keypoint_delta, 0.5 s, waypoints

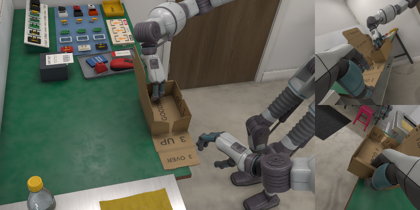R 45 907 1075, -2 99 13, 25 13 -96, 4, tips 22 60 152, 30 83 153, 6 84 152. L 234 864 708, -37 86 36, 61 51 -60, 55, tips 22 -20 153, 30 -95 154, 6 -96 155. Base. Camera 1731, 4 68 74, 100 -6 0

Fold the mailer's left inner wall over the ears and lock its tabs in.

R501504500500500497497500506t504525488i499483495m500491497 L505518481495496504502499499t500500500i500500500m500501500
